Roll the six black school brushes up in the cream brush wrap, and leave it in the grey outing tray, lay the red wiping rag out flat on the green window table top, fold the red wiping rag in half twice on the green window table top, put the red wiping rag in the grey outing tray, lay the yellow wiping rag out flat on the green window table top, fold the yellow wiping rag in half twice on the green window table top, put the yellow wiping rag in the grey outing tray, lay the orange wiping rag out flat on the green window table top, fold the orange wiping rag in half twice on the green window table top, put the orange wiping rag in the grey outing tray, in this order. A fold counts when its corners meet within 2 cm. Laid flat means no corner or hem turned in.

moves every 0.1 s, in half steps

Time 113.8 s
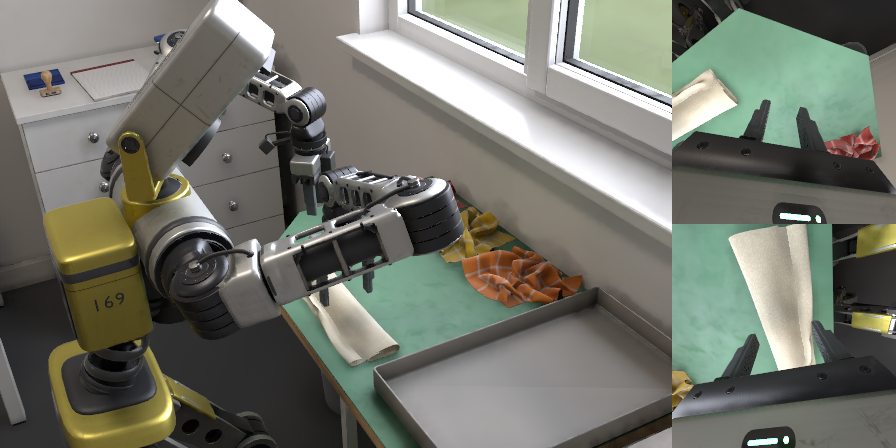C530 R493705543500600500410500455074e522629480 L478693604502600503524497597038e415622635

R500512519 L507502549497476503500
R501512517 L507504541497474503500
R502508513 L504502533497476503503
R501504509 L502500520497486501500
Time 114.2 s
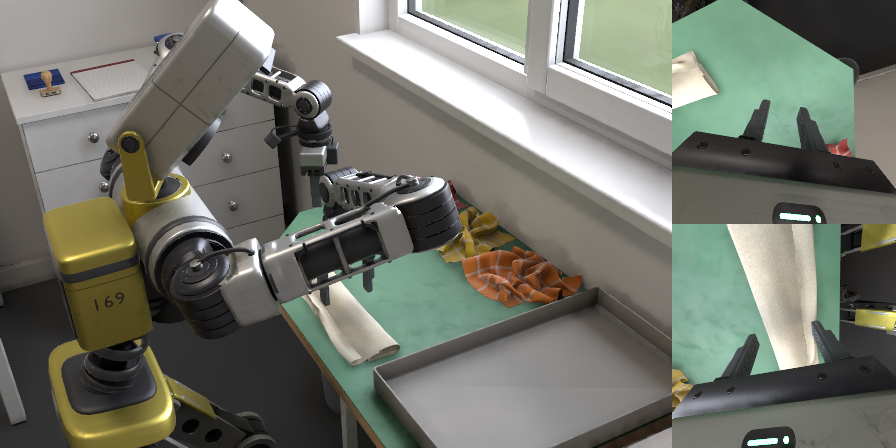C530 R493707546500600500410500456074e522631484 L479694612500600500508500600041e413624637

Le497510503
hold
hold
L500500500
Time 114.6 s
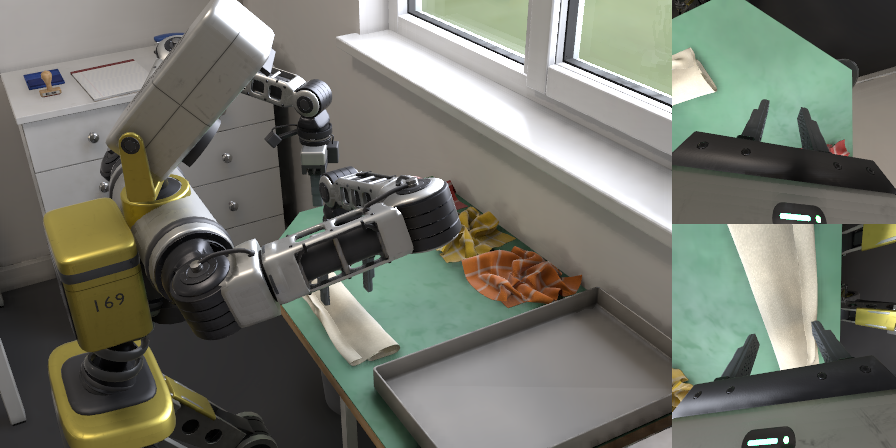C530 R493707546500600500410500456074e522631484 L479694613500600500507500600041e412626637

hold
hold
hold
hold
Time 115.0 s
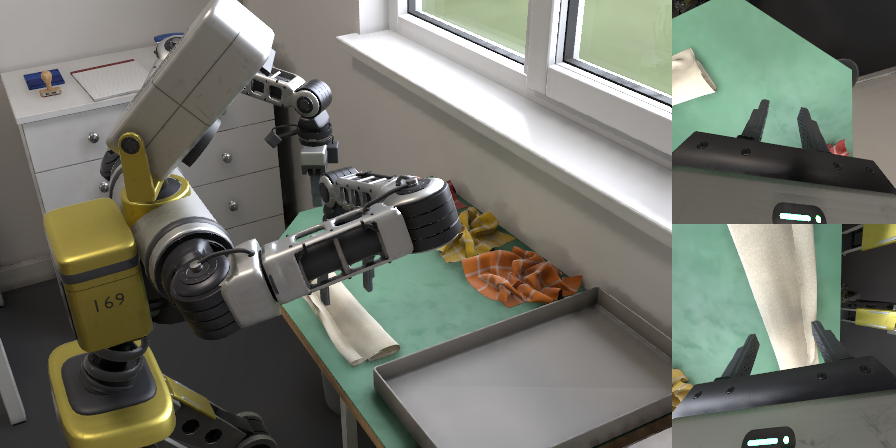C530 R493707546500600500410500455074e522631484 L479694613500600500507500600041e412625637

L500500500500498500500
hold
hold
hold
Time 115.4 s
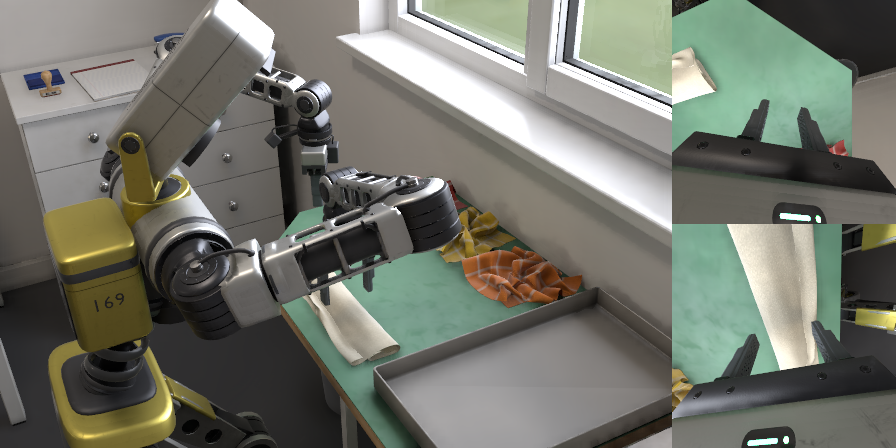C530 R493707546500600500410500456074e522631484 L479694613500600500506500600041e412625637

hold
hold
hold
hold
R504516501500500500494
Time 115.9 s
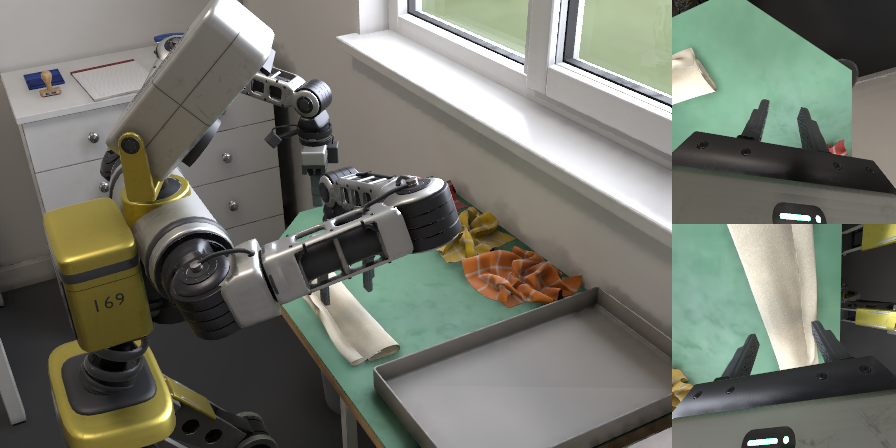C530 R493707546500600500410500456074e522631484 L479694613500600500506500600041e412625637

R509530503500500500493
R508534503
R503526503
R500520500
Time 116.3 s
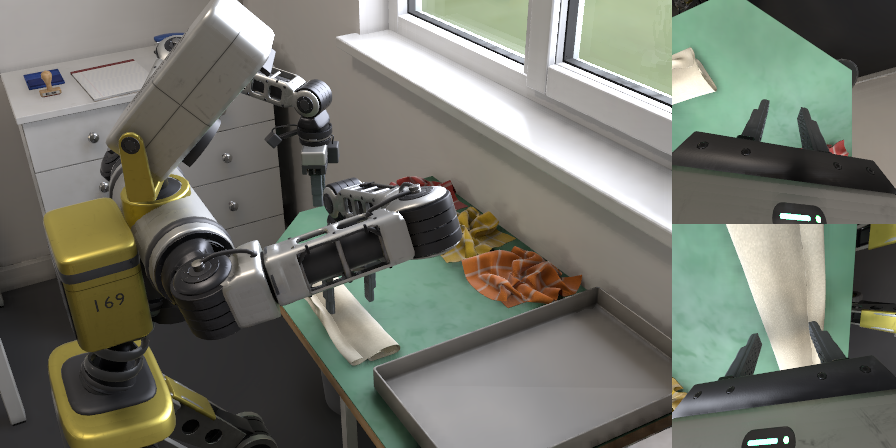C530 R494714547500600500410500455067e523635485 L479694613500600500506500600041e412625637

R500516500500500500506
R498512499
R496508499500500500507
R493506496
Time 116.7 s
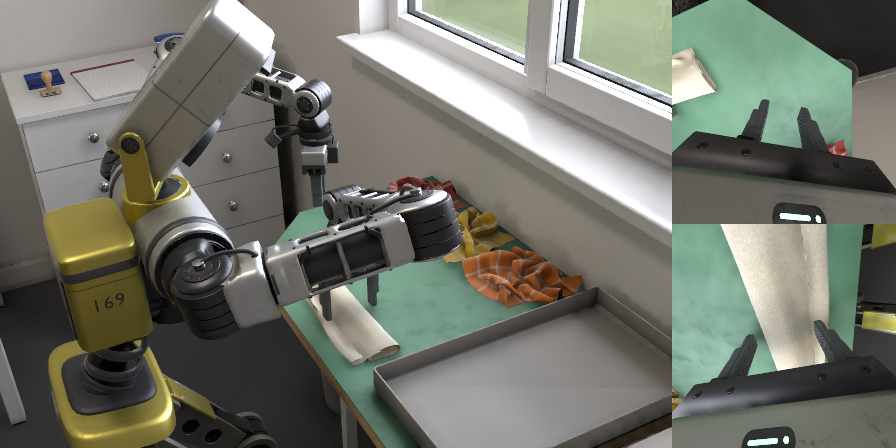C530 R494716547500600500410500455080e523636486 L479694613500600500506500600041e412625637

R493504496500500500508
R492502497
R491502497500500500508e499494502
R491502497e499494502
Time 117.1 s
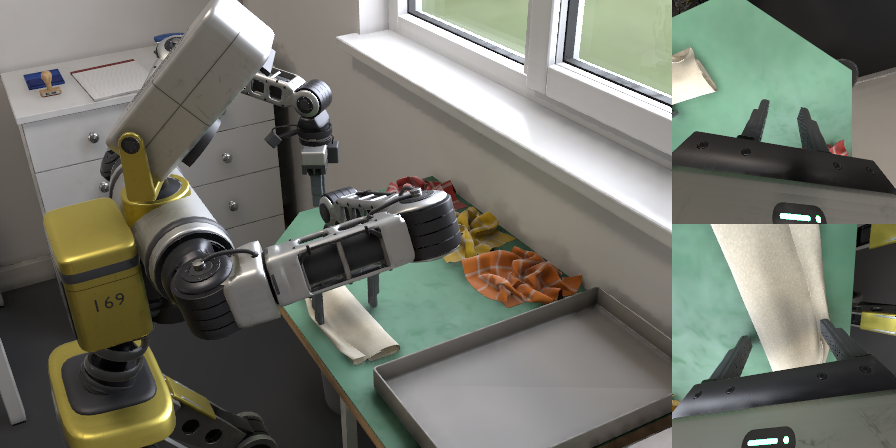C530 R492717546500600500410500455096e523636486 L479694613500600500506500600041e412625637

R491502495500500500508e500496500
R491502495
R493500496500500500504
R494498498
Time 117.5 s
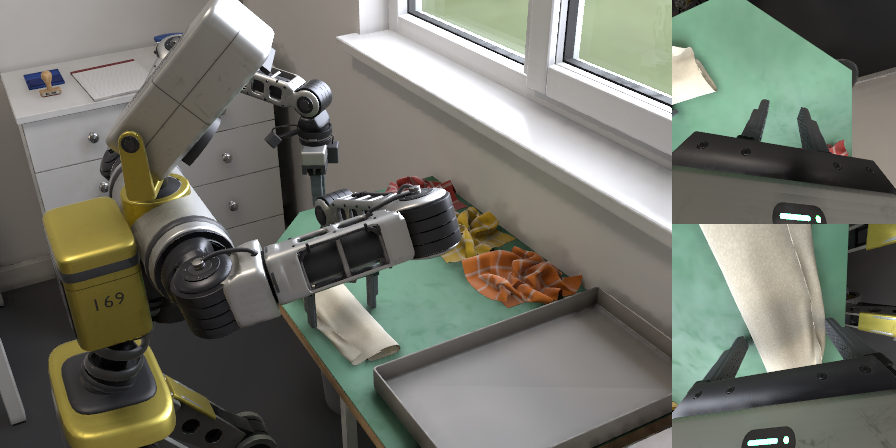C530 R490717545500600500410500455108e522636486 L479694613500600500506500600041e412625637

R496494499500500500496
R498488499
R502482501500500500480
R509482505
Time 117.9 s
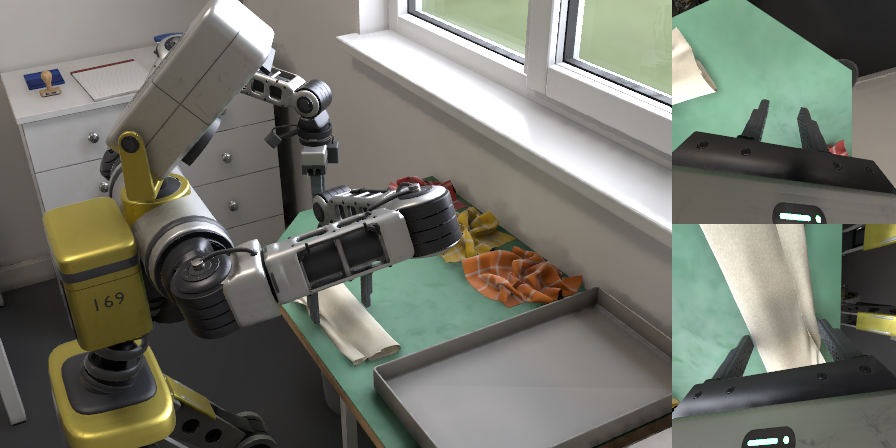C530 R490715545500600500410500455088e522634486 L479694613500600500506500600041e412625637

R514488507
R511494504
hold
hold
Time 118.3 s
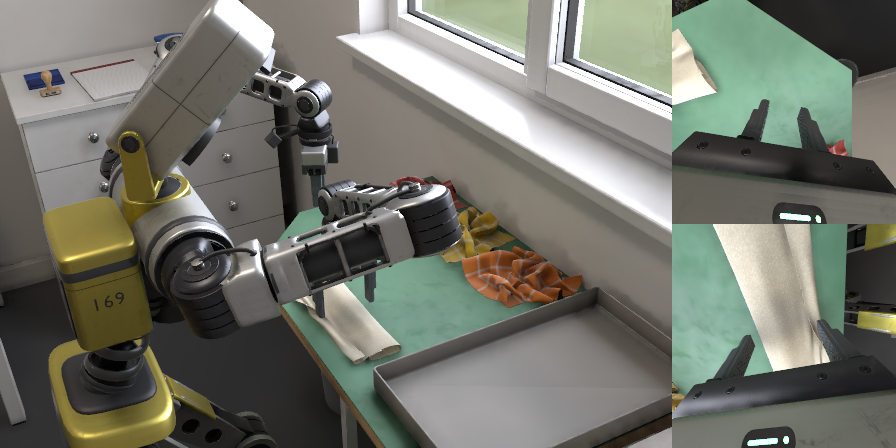C530 R492713546500600500410500455088e522634485 L479694613500600500506500600041e412625637

hold
hold
hold
hold
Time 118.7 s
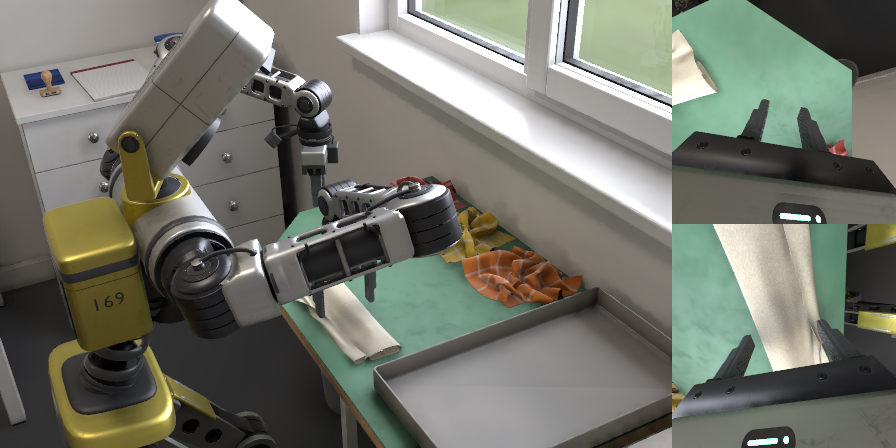C530 R492713546500600500410500455088e522634485 L479694613500600500506500600041e412625637

hold
hold
hold
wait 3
R505498504500500500483
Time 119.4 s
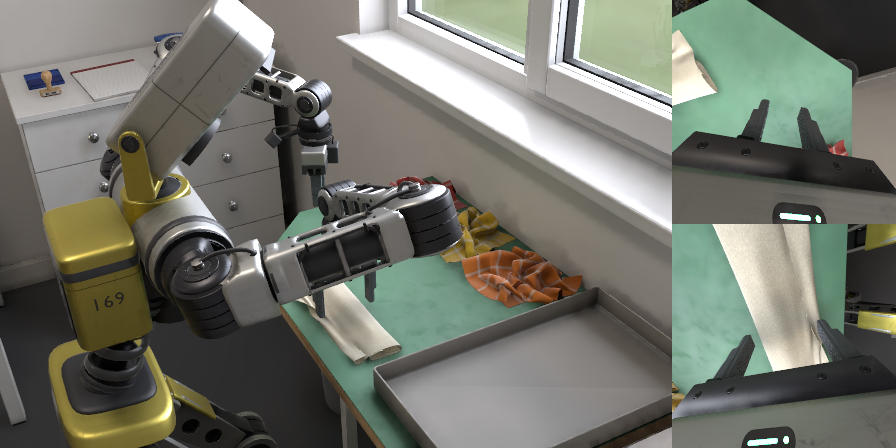C530 R492713546500600500410500455087e522634485 L479694613500600500506500600041e412625637

R513498506500500500477
R513502506
R507508504
R504514501
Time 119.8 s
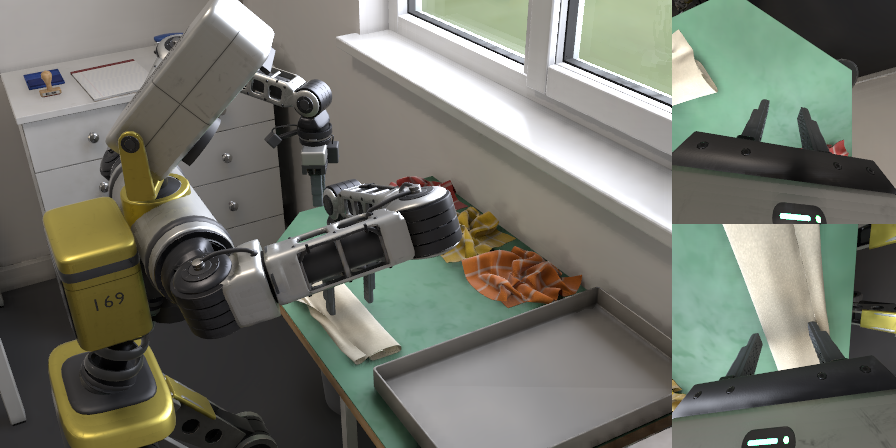C530 R494714547500600500410500455065e523635485 L479694613500600500506500600041e412625637

R500516500500500500505
R498516499
R496514499500500500505
R496510499
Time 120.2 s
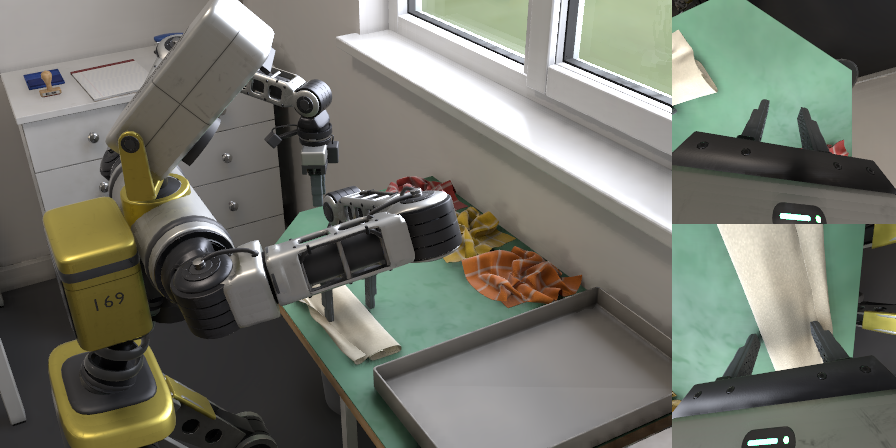C530 R494717547500600500410500455071e523637486 L479694613500600500506500600041e412625637

R498508499
hold
R500502500
R500500500500500500492
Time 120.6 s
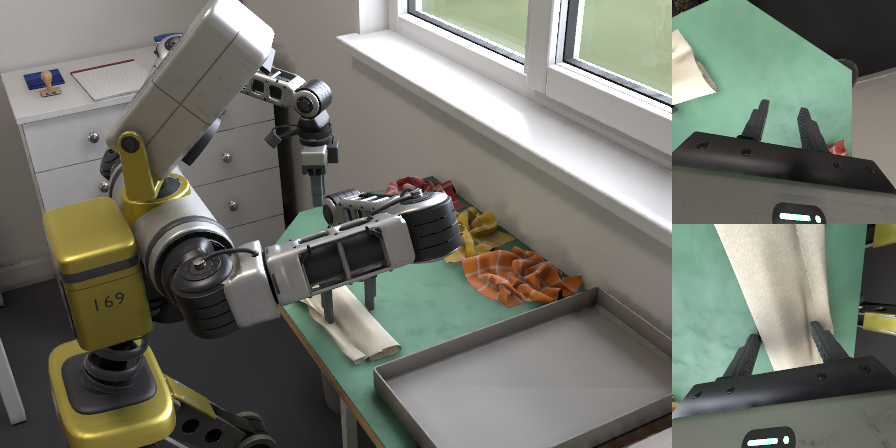C530 R494718547500600500410500455071e523637486 L479694613500600500506500600041e412625637

hold
hold
hold
R500500500500500500492
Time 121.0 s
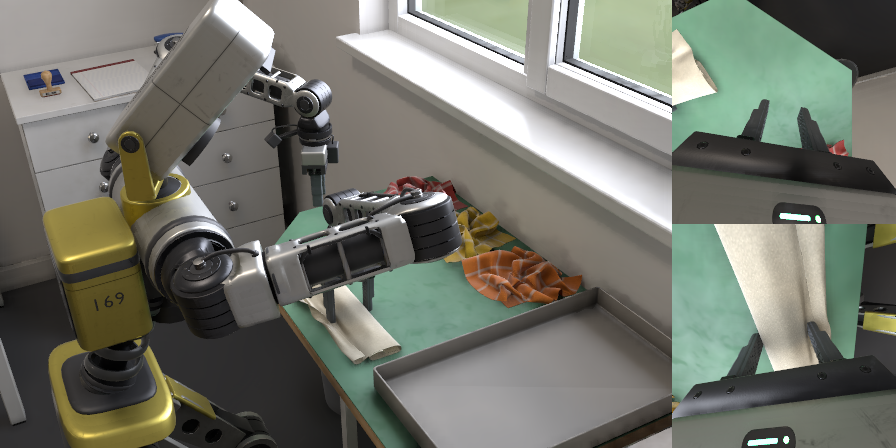C530 R494718547500600500410500455055e523637486 L479694613500600500506500600041e412625637

hold
hold
hold
hold
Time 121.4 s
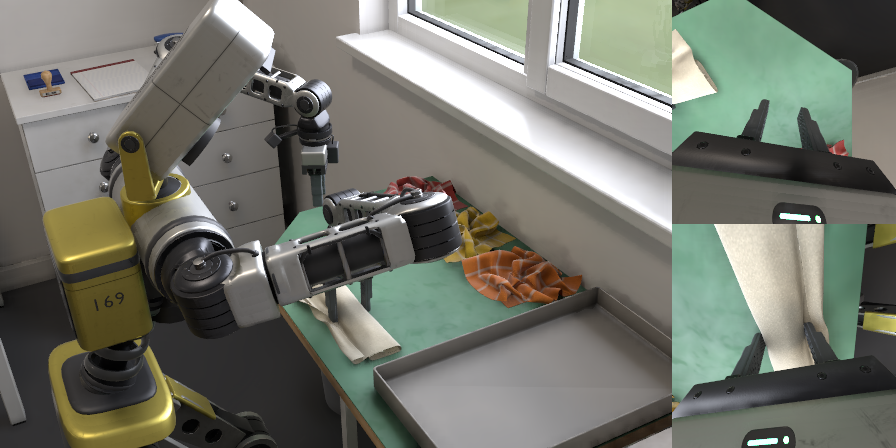C530 R494718547500600500410500455055e523637486 L479694613500600500506500600041e412625637

hold
hold
hold
hold
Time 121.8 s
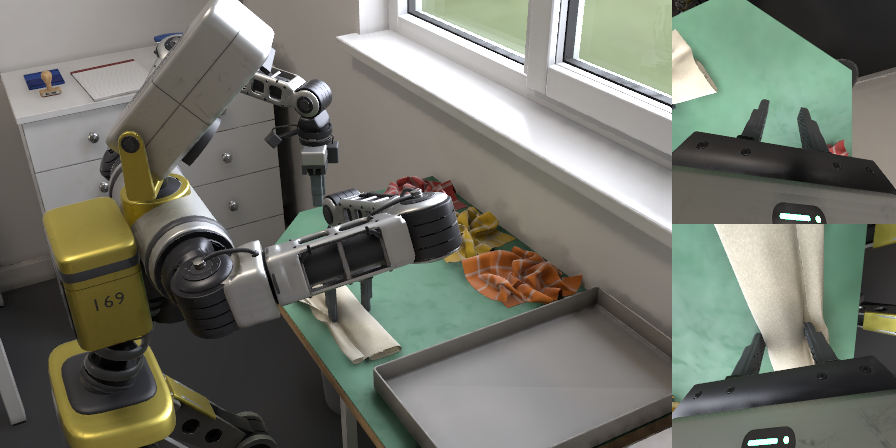C530 R494718547500600500410500455055e523637486 L479694613500600500506500600041e412625637

hold
hold
hold
hold
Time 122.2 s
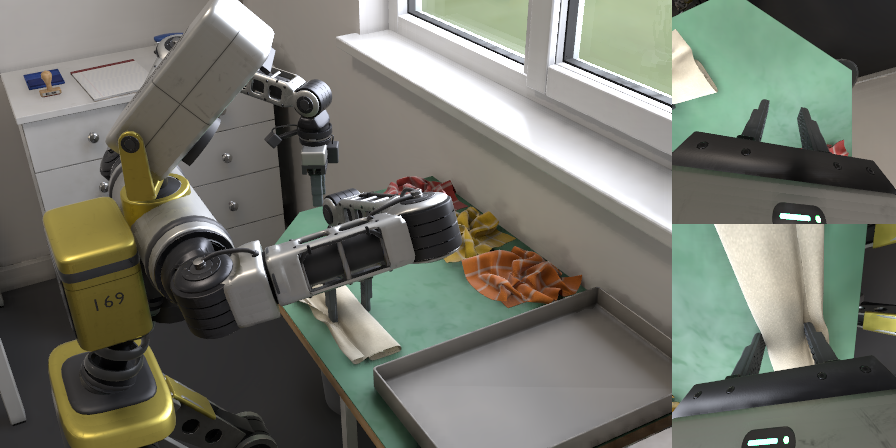C530 R494718547500600500410500455055e523637486 L479694613500600500506500600041e412625637

hold
hold
hold
hold
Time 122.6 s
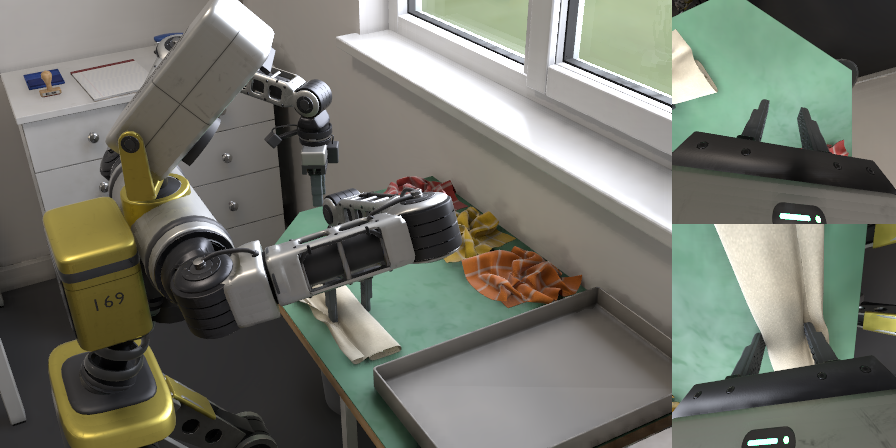C530 R494718547500600500410500455055e523637486 L479694613500600500506500600041e412625637

hold
hold
hold
hold
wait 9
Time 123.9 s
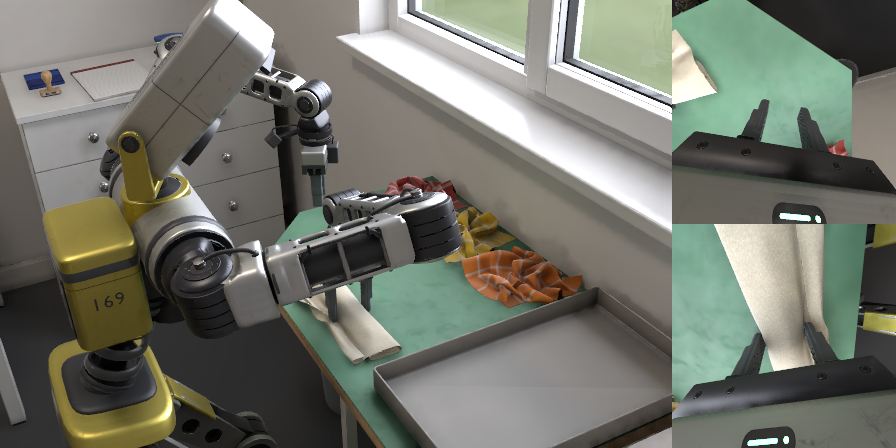C530 R494718547500600500410500455055e523637486 L479694613500600500506500600041e412625637

hold
hold
hold
hold
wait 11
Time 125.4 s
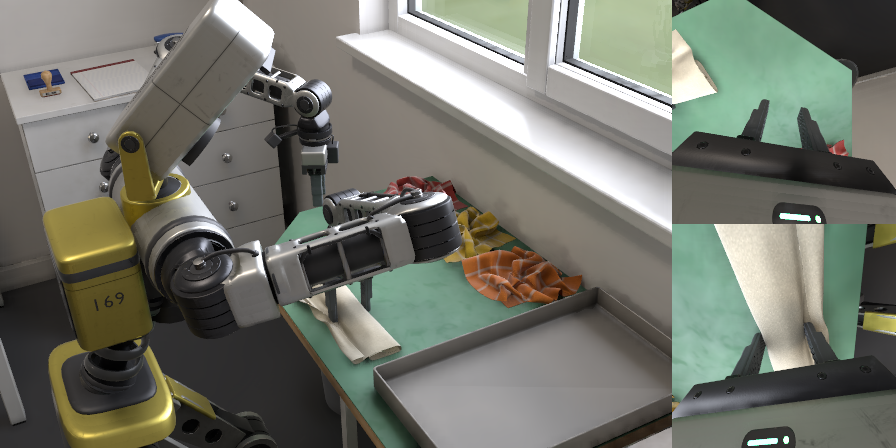C530 R494718547500600500410500455055e523637486 L479694613500600500506500600041e412625637

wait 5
R500500500500500500490
hold
hold
R500500500500500500497
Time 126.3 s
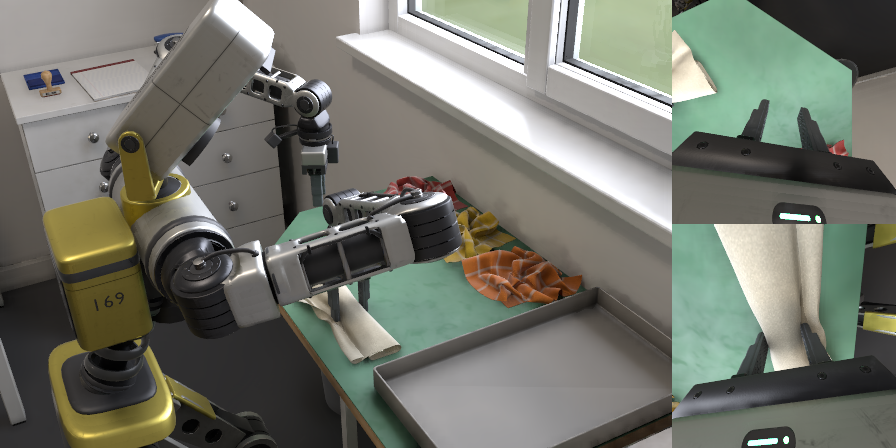C530 R494718547500600500410500455045e523637486 L479694613500600500506500600041e412625637

hold
hold
R500500500500500500490
R500500500500500500490
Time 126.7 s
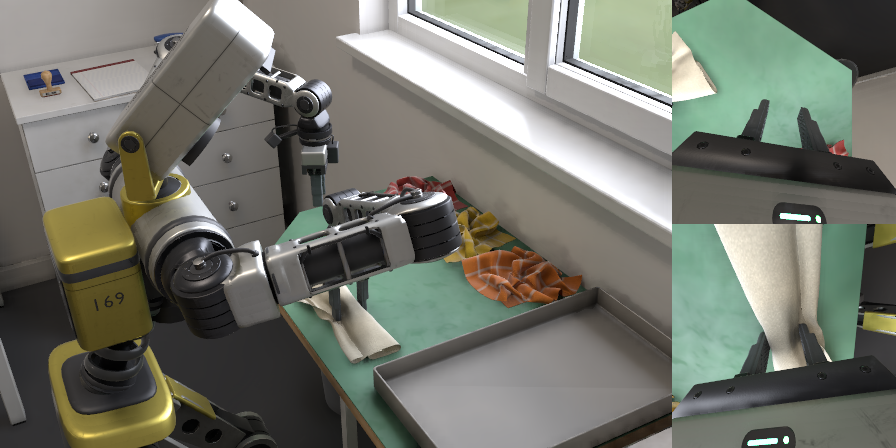C530 R494718547500600500410500455040e523637486 L479694613500600500506500600041e412625637

R500502500500500500490
R500502500500500500490
R500502500500502500490
hold
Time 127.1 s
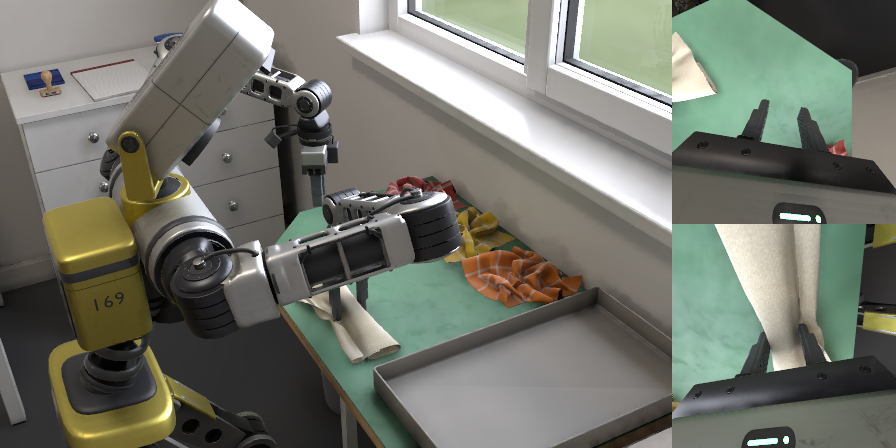C530 R494718547500600500410500456039e523637486 L479694613500600500506500600041e412625637

R500502500500500500500
hold
hold
R500498500
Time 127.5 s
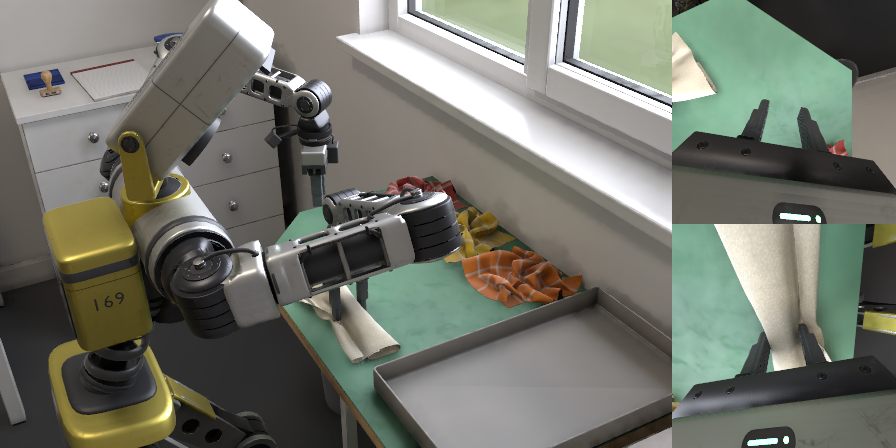C530 R494718547500600500410500456039e523637486 L479694613500600500506500600041e412625637

R500494500
R502490501
R502486501
R504484501
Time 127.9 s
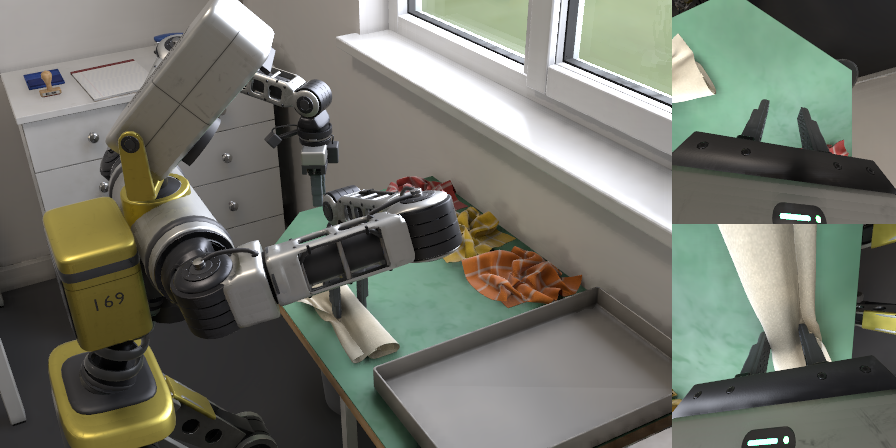C530 R494716547500600500410500456039e523636486 L479694613500600500506500600041e412625637

R502484501e496482501
R502486501e496484501
R502490501e499494497
hold
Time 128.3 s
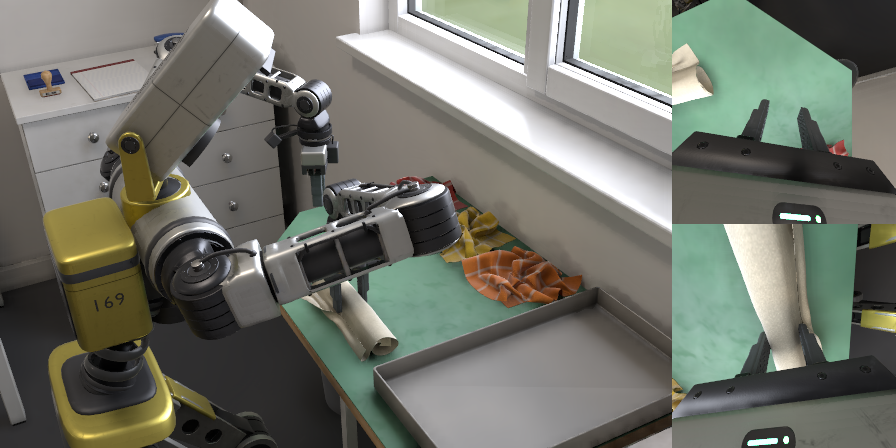C530 R494713547500600500410500456039e522634485 L479694613500600500506500600041e412625637

R500498500
hold
hold
R502492501
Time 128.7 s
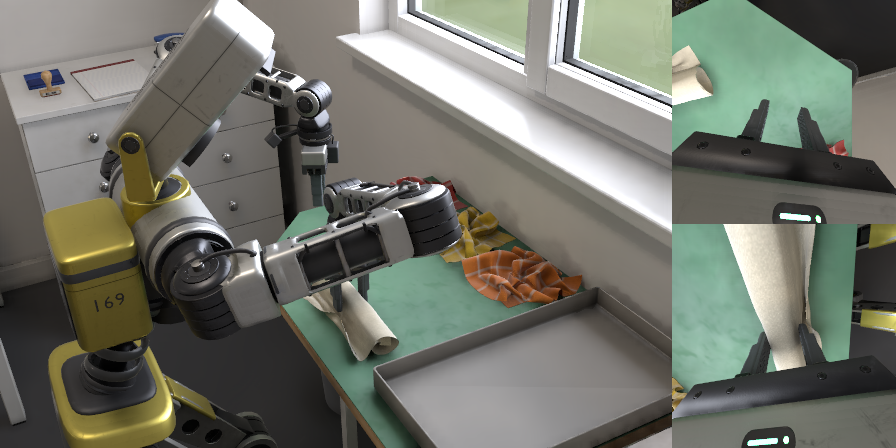C530 R494713547500600500410500456039e522634485 L479694613500600500506500600041e412625637

R504484501
R506476500
R506472500
R506468500
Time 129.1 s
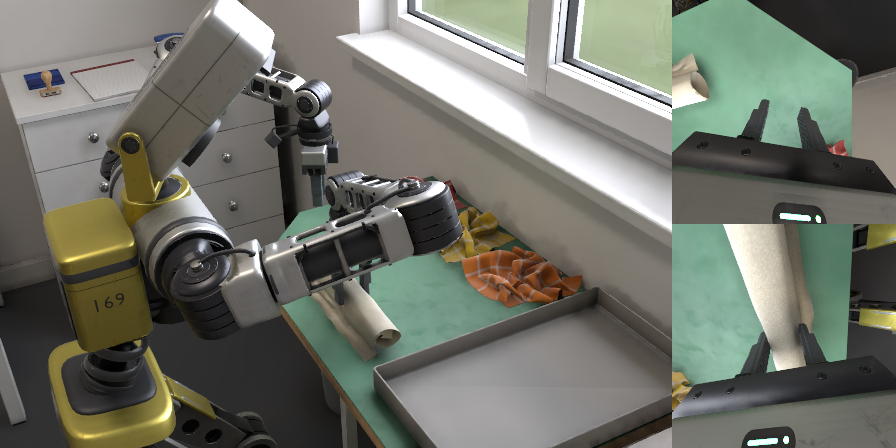C530 R495709547500600500410500456039e522632484 L479694613500600500506500600041e412625637

R508468501
R508470501
R506470500
R506474500
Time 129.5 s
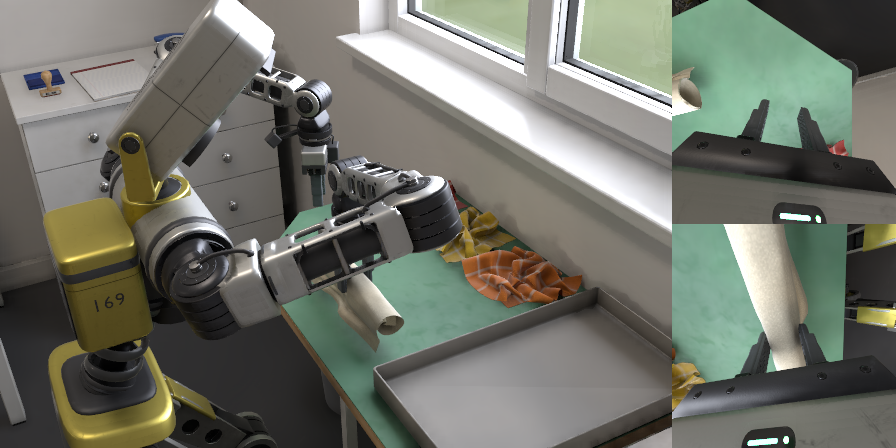C530 R497702547500600500410500456039e522629482 L479694613500600500506500600041e412625637

R504480499
hold
hold
hold
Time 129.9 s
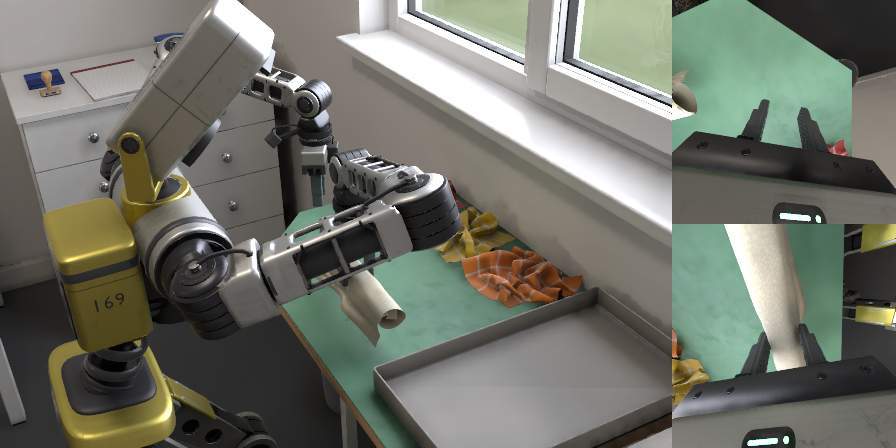C530 R497699547500600500410500456039e522628481 L479694613500600500506500600041e412625637

hold
hold
R500498500
hold
hold
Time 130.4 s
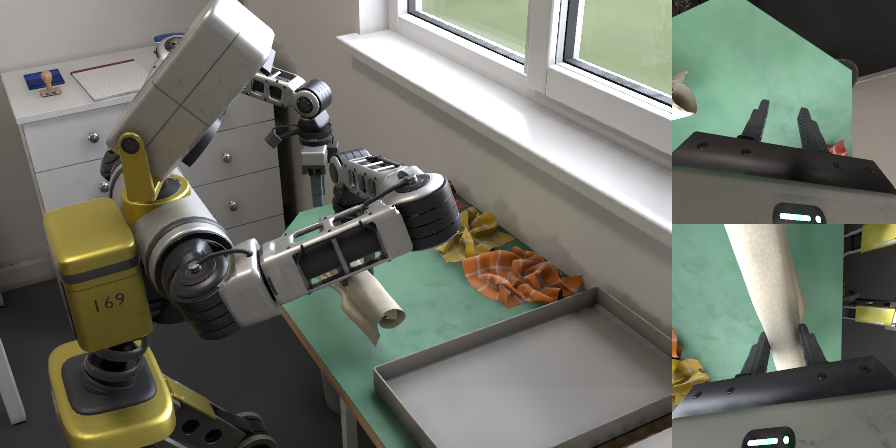C530 R497699547500600500410500456039e522628481 L479694613500600500506500600041e412625637

hold
hold
hold
R512498496500486500500
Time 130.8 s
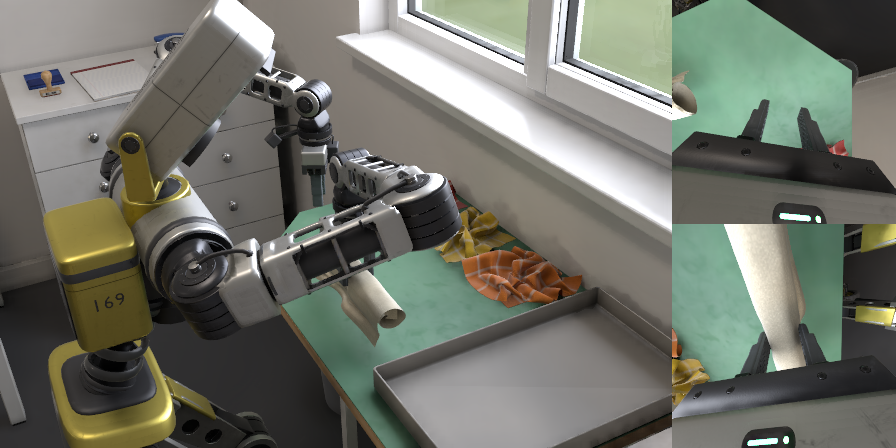C530 R498699547500600500411500455039e522628481 L479694613500600500506500600041e412625637

R522494491500474500500e503500484
R528494486500468500500e503498478
R526496486500468500500
R526496486500468500500
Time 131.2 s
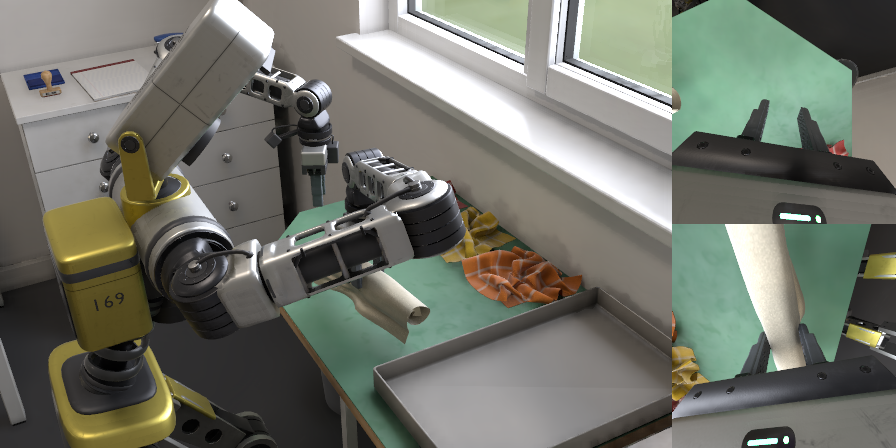C530 R503698544499600500424500435039e522628477 L479694613500600500506500600041e412625637

R527496484501468498500
R525498483501466498500
R525498483500466500500
R525498483500468500500
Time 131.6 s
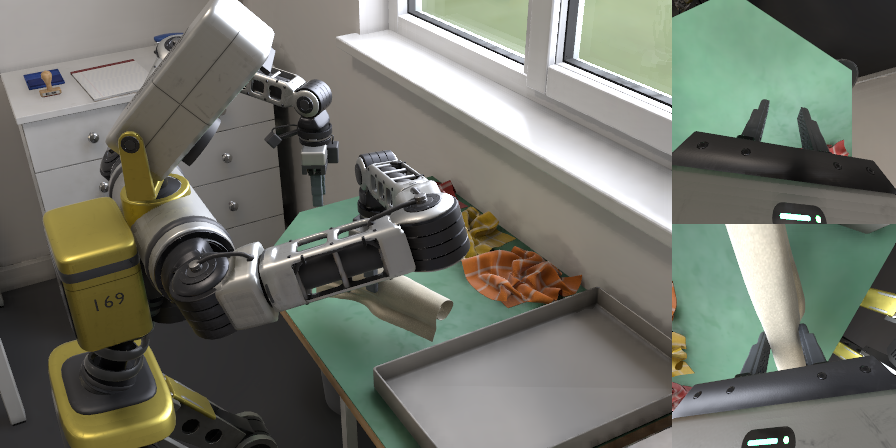C530 R509698541500600500442500419039e523630472 L479694613500600500506500600041e412625637

R525498483500468500500
R525498483500468500500
R525498483498468499500
R525500481498468499500e500498477
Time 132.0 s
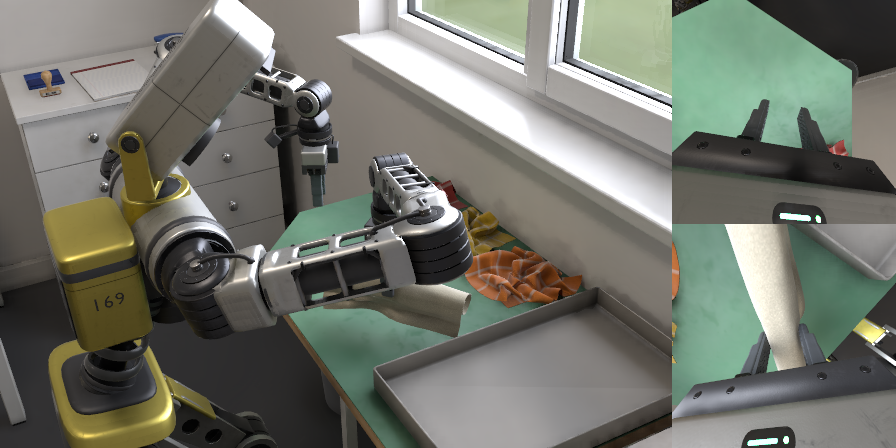C530 R514697537500600500463500407039e524632467 L479694613500600500506500600041e412625637

R524500481500468500500
R523500482500468500500
R523500482500468500500
R524500481500468500500
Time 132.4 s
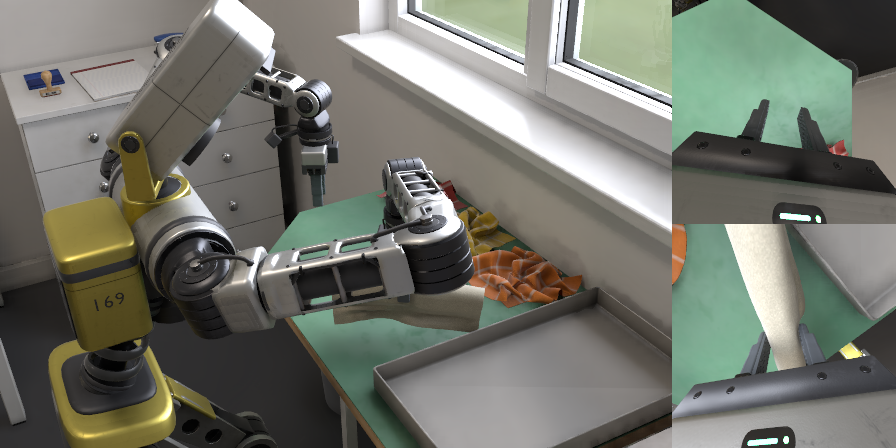C530 R519698533500600500486500401039e524633463 L479694613500600500506500600041e412625637

R524500481500468500500
R524500481500468500500
R524500481500468500500
R524500481500468500500
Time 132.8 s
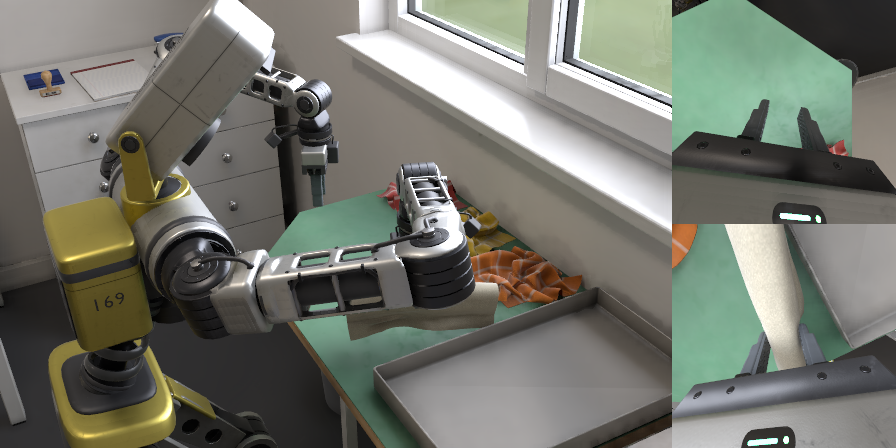C530 R524698529500600500510500400039e524635458 L479694613500600500506500600041e412625637

R523502482500468500500
R524502481500468500500e497500484
R524502481500468500500
R524500481501468498500
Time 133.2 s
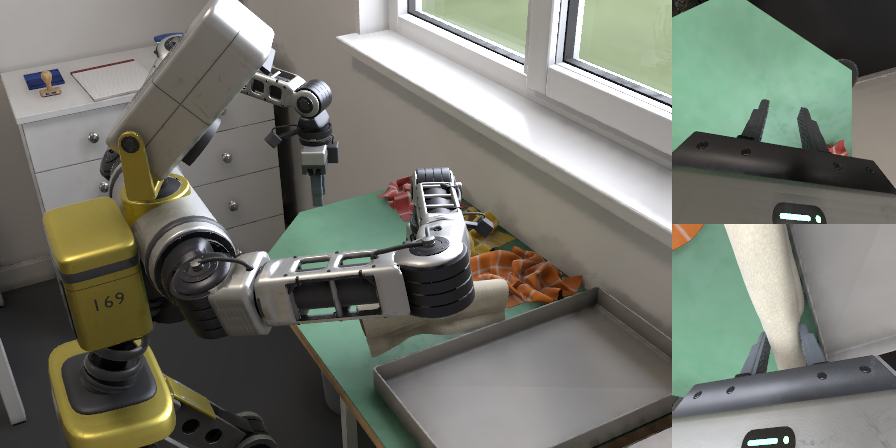C530 R529698525500600500533500406039e523636454 L479694613500600500506500600041e412625637

R524502479501470498500
R527502469500480500500
R531504458
R531506452
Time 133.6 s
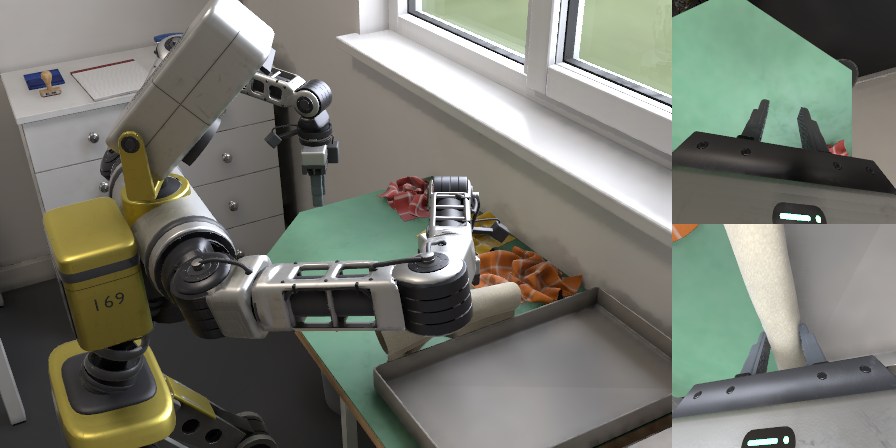C530 R535699518500600500544500410039e522637448 L479694613500600500506500600041e412625637

R528506448
R526508448
R524510447e485504463
R523516451e484502465
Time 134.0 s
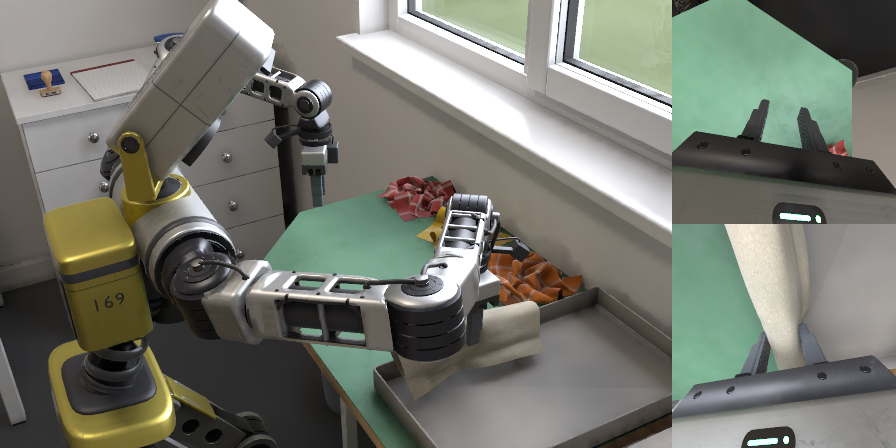C530 R541701507500600500544500410039e519639439 L479694613500600500506500600041e412625637

R521520457
R520524460
R517524462
R517520462
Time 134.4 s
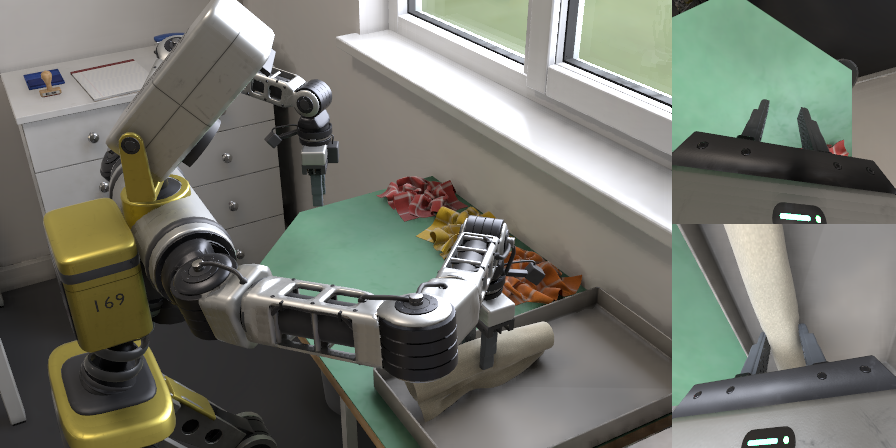C530 R545706498500600500544500410039e517642433 L479694613500600500506500600041e412626637

R519516464
R519514464500500500490
R516512465500500500470
R509506480
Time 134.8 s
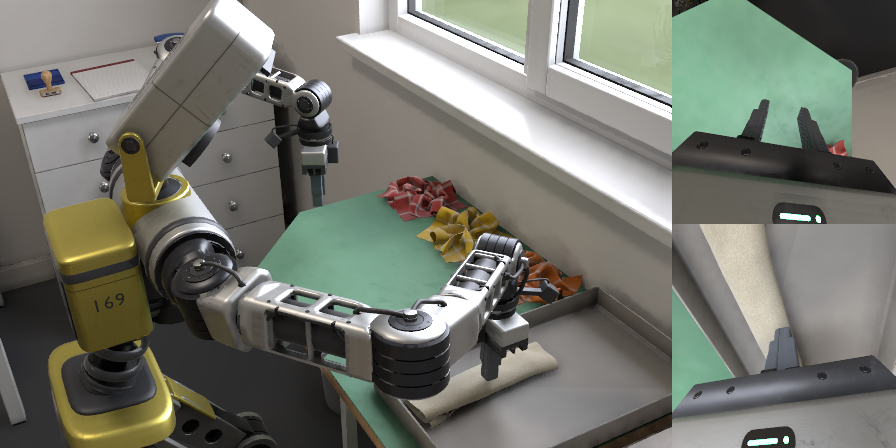C530 R549709491500600500544500410000e514644429 L479694613500600500506500600041e412626637

hold
hold
R500500500500502500500
R500498500500516500500
R500496500500530500511
